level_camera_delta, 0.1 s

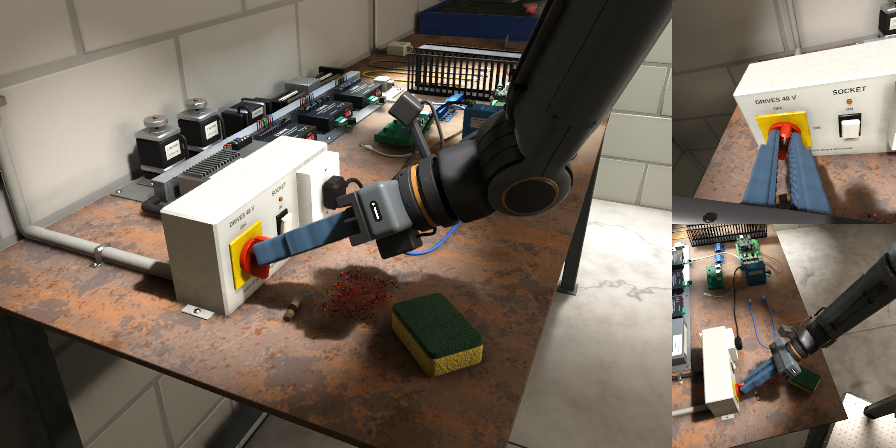R -78 329 553, -87 44 21, 39 35 85, 11. Camera 395, -1 47 88, 100 3 0

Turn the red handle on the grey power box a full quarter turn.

R501499501483503507489
